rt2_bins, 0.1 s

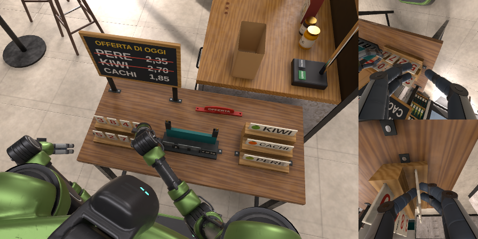R 458 209 927, 5 41 -91, -100 0 -5, 2, tips 0 -9 146, 12 9 147, -12 10 146. L 337 464 1007, 41 -36 -84, 0 92 -40, 25, tips 0 22 145, 12 -21 146, -12 -21 146. Base. Camera 59 -91 1991, 45 10 -89, 19 -98 -2

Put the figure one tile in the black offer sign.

0 128 129 135 128 128 128 255 128 136 121 128 121 124 128 121 124 128 128 128 128 128 128 203 128 128 128 128 128 128 128 128 128 128 128 128
